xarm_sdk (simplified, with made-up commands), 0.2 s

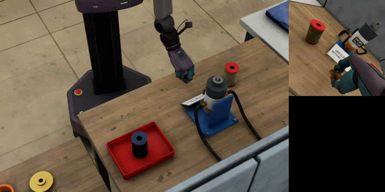R 462 266 48, 1 0 -100, 91 41 1, 13, tips 16 33 124, 24 61 126, 6 60 125, -10 41 57, -21 41 52. Camera 1494 -103 1238, -63 12 -77, 22 98 -2
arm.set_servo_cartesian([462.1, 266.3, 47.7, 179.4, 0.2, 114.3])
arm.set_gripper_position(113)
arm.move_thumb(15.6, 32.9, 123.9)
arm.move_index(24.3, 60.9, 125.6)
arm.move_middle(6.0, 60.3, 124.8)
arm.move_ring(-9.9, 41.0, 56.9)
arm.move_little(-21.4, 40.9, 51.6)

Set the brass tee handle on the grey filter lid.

arm.set_servo_cartesian([478.8, 271.0, 95.2, 176.5, 0.9, 124.2])
arm.set_gripper_position(0)
arm.move_thumb(16.8, 48.2, 119.4)
arm.move_index(22.3, 51.3, 122.6)
arm.move_middle(5.7, 53.0, 122.0)
arm.move_ring(-10.4, 42.4, 55.9)
arm.move_little(-21.1, 41.0, 51.5)
